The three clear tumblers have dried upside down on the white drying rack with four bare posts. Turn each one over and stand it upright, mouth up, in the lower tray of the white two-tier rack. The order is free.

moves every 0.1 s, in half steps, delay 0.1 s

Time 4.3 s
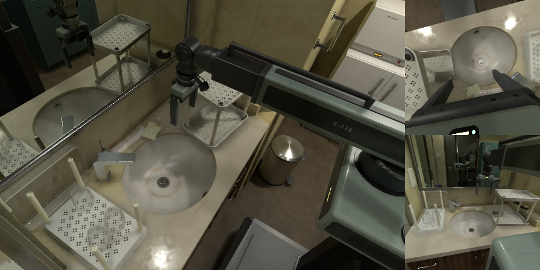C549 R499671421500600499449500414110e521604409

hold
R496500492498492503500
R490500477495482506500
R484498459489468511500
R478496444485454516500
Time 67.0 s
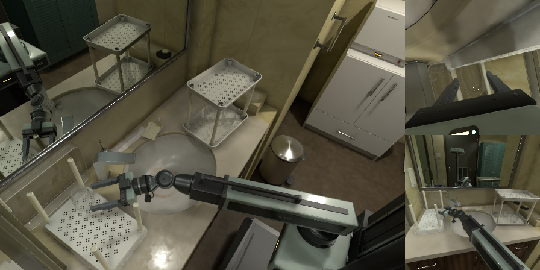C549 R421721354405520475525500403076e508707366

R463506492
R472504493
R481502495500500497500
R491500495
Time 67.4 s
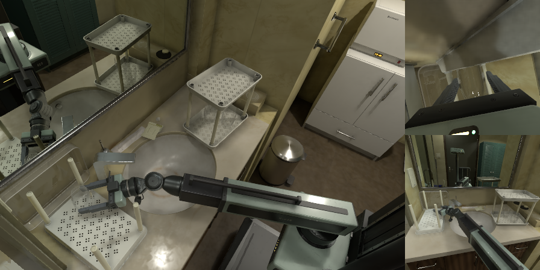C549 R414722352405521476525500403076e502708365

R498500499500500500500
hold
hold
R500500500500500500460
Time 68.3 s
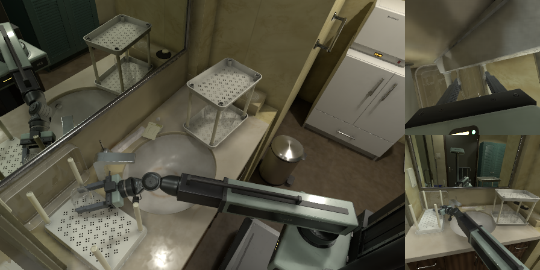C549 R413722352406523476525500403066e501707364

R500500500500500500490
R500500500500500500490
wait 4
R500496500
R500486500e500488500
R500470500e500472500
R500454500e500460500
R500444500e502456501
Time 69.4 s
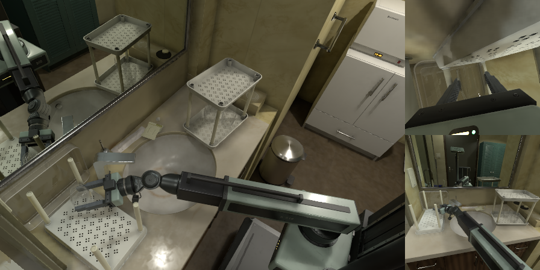C549 R413716352406522476525500403066e501701364

R500440500500500500500e503456500
R500442500e502456501
R500448500e502456501
R502450501e502456501
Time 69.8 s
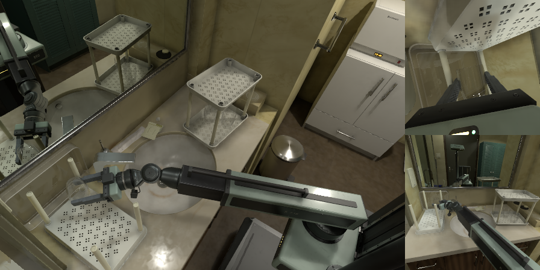C549 R413705352405521475525500403066e501691364

R502452501e500456500
R500452500e500456500
R500458500e498456499
R501472498e498466499
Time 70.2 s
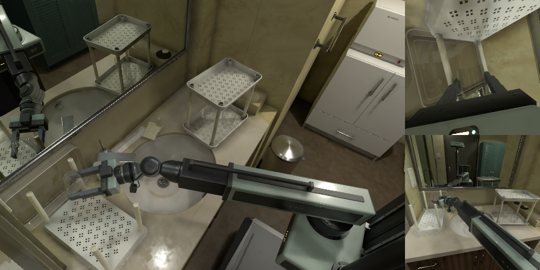C549 R413697352405521476525500403066e501684364

hold
hold
hold
hold
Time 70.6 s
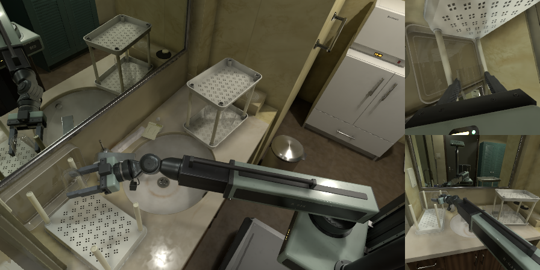C549 R413694352406522476525500403066e501679364

R545492517500500503504
R588486537504500508500
R597472558510500516500
R579466575518502519500
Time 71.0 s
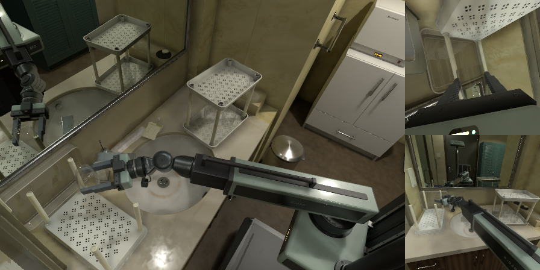C549 R425692357405519476525503403066e511679367

R564462596529504525500
R556458610537506527500
R550464621546510526500
R546476623552512521500
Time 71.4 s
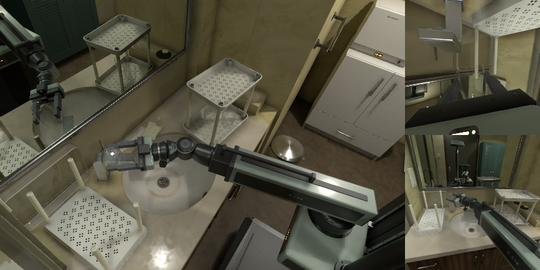C549 R439685378402508482520530407066e527679380

R544496622558514510500
R544516619564516500500
R541542609567516486500
R538564597565514475500
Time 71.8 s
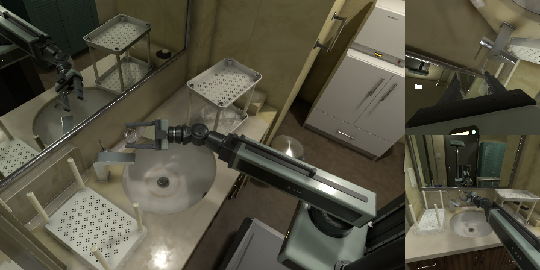C549 R450685403401509495510569428066e537679394

R538580584563514466500
R539588577559512457500
R541592568556512452500
R543590562552512450500
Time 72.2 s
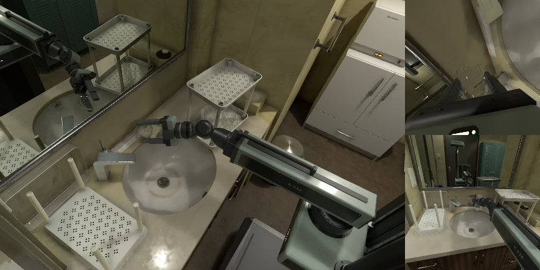C549 R458702420407533512527589464066e542679399

R547578557551516448500
R550564552551520448500
R555540546550526453500
R557514540549532460500
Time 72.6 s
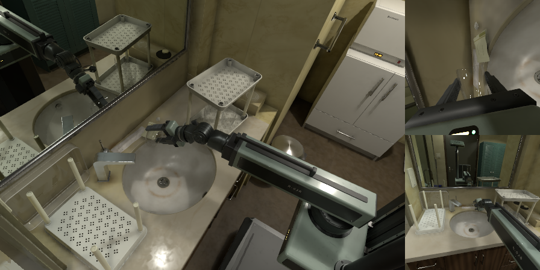C549 R469717432427556539557581491066e541679396

R562490534551538464500
R566468526551542464500
R568450520553546462500
R569436516552548460500
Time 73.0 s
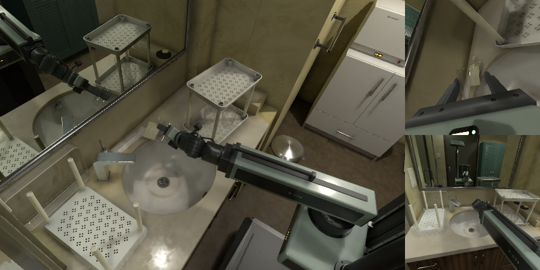C549 R485713439465550579580560498066e533679378

R571428510549550454500
R572422506544554451500
R570420502536556447500
R567420496529554447500
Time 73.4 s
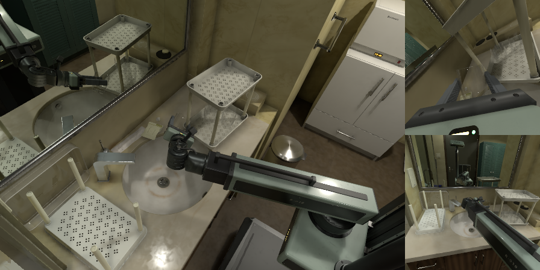C549 R499700440506530595592534483066e521679371

R558428495522548453500
R549436493515544458500
R536450493509534466500
R525464494506526477500
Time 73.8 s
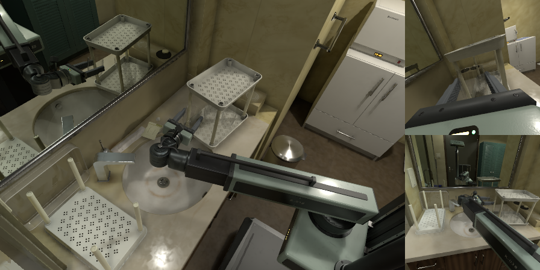C549 R510686439544510589589506455066e506679373

R512480497503514487500
R503492500
hold
hold
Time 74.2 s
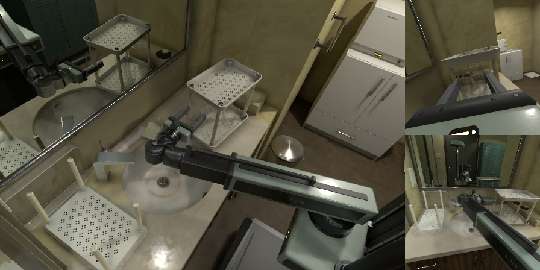C549 R513683438552505585585500447066e502679375

R500500500
R500508500e500510500
R500520500e500522500
R500536500e500534500
R500548500e500542500
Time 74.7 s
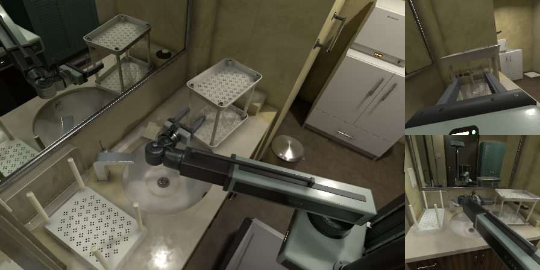C549 R513687438552505585585500448066e502684375

R500558500e499546502
R500554500e500544500
R500550500e500544500
R501548498e500544500
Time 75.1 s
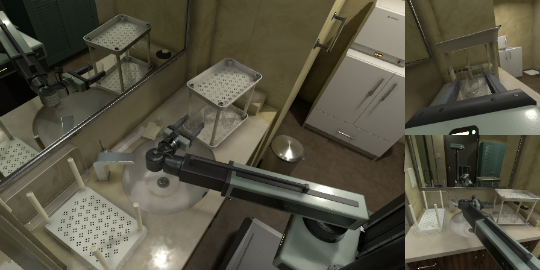C549 R513698438552506585585500448066e502694375

R501546498e500544500
R500546500e499544502
R500548500e499544502
R500542500e499544502
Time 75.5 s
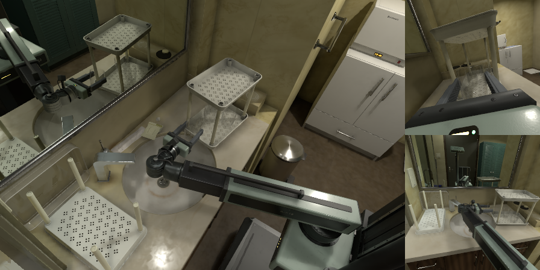C549 R513707438552506585585500448066e502701375

R500532500e499540502
Re499522502
hold
hold
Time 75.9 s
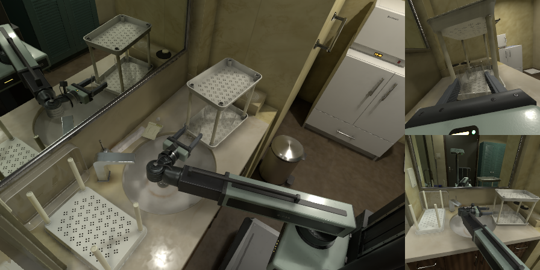C549 R513712438552504585585500448066e502709375

hold
hold
R509498512500504500500
R520498526500506500500
R531496542503508500500
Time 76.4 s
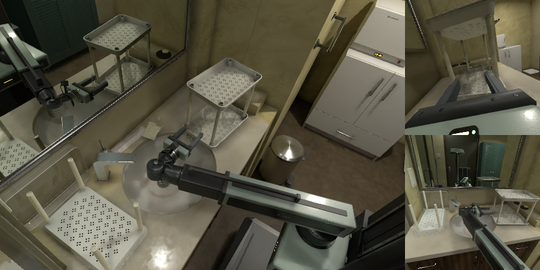C549 R514712440554504584584500446066e502709376

R537494550503510500500
R541494555501512498500
R542494556502510497500
R539492554502508497500
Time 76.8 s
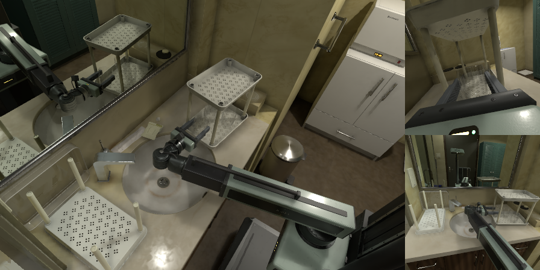C549 R523711451560503580580500440066e505709387

R534492547504506498500
R529492538504504498500
R525490533
R519492525502502497500
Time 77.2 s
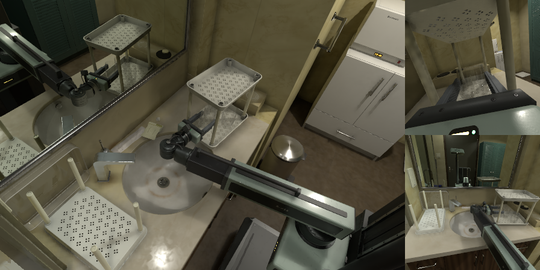C549 R531709461564500577577500436066e511709399

R514494518
R507496508
hold
hold
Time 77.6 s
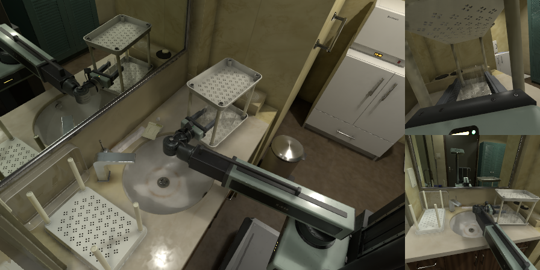C549 R532708464564499577577500436066e512709402

hold
R500500500
R500510500e501512498
R500526500e503528500
R500542500e503540500
R500548500e503544500
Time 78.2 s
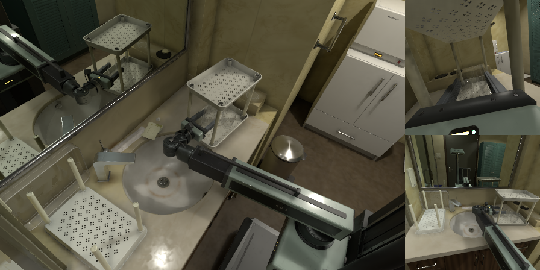C549 R532712464564499577577500436066e512714402

R500546500e503544500
R500536500e503540500
R500518500e503522500
Re503506500
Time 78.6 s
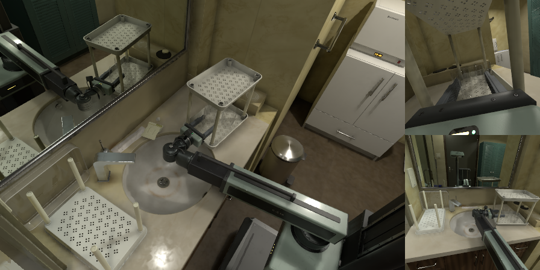C549 R532721464564499577577500436066e512722402

hold
hold
hold
R500504500499500502509
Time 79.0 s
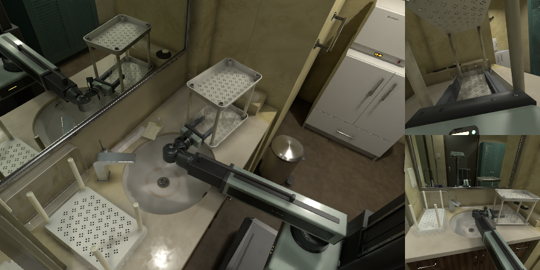C549 R532721464564499577577500436066e512721402

R500508500
R500510500498500503500
R501510498498500503500
R498508496
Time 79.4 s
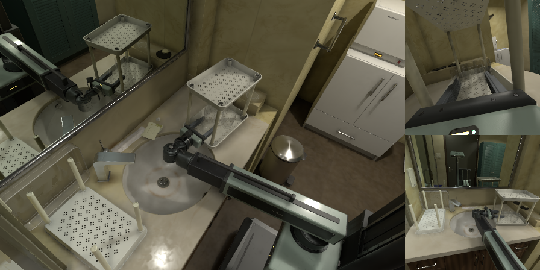C549 R532722464564501577577501436067e512721401

R495508493497500500500
R493506492497500500500
R493506492
R493506492499500502500
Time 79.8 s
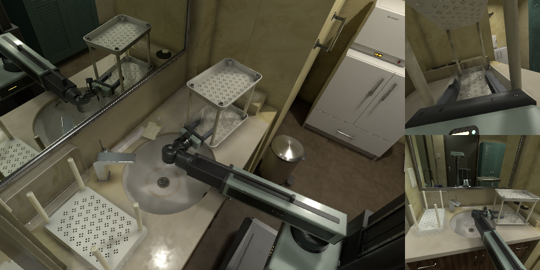C549 R531723462564503577577500436067e511722401

R493506492
hold
hold
hold
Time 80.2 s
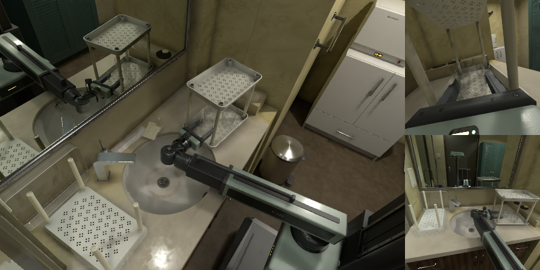C549 R530724461564504577577500436066e510721399

R500500500
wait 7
R500500500500500500515
hold
hold
hold
R500498500
hold
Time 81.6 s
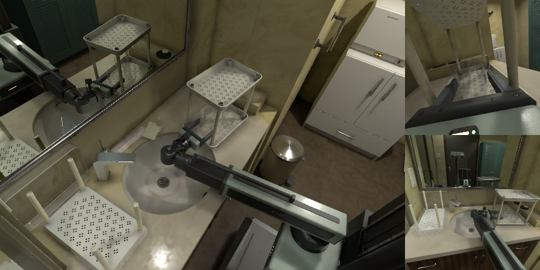C549 R530724461564504577577500436081e510722399

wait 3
R490492487502498497500
R478482473507496495500
R465472460511494493500
R456464450512490491500
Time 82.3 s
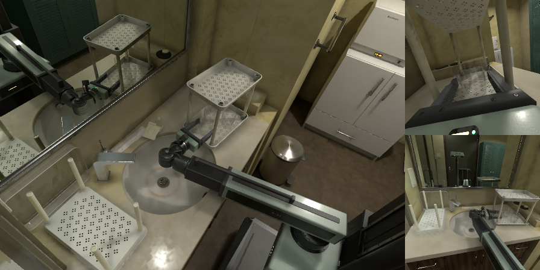C549 R526721456562499578578500438081e507722394

R450462440513488490500
R449466439512488491500
R452474444509488495500
R459480452507490495500
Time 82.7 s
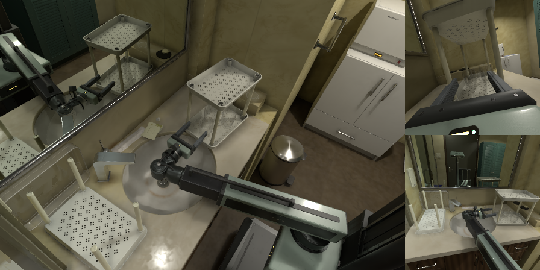C549 R516715445555490583583500444081e504722384

R469486465505492497500
R479492475
R490496487
hold
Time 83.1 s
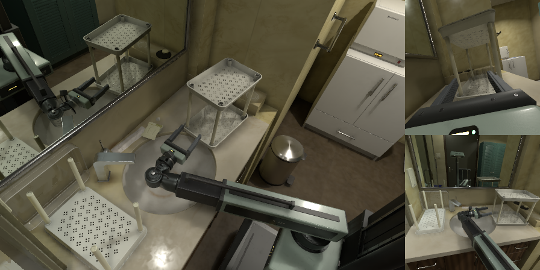C549 R510712438551486585586500448081e500722375

hold
hold
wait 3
R500500500500498500500
hold
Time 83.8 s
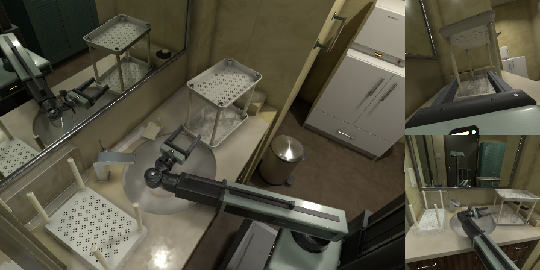C549 R510712438551486585586500448081e500722375

hold
hold
hold
hold
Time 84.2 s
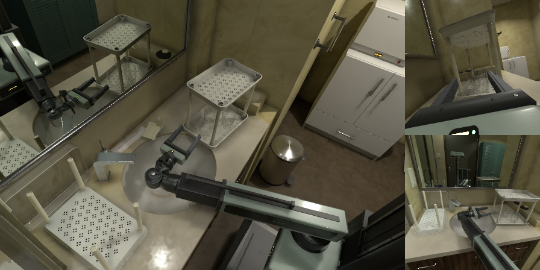C549 R510712438550486585586500449081e500722375

hold
hold
hold
hold
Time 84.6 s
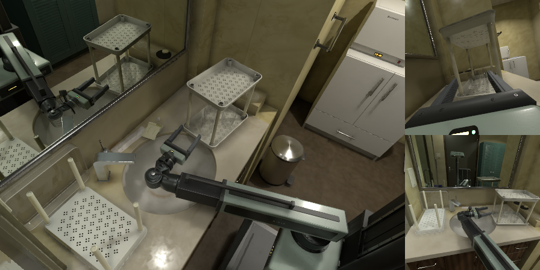C549 R510712438550486585586500449081e500722375

done
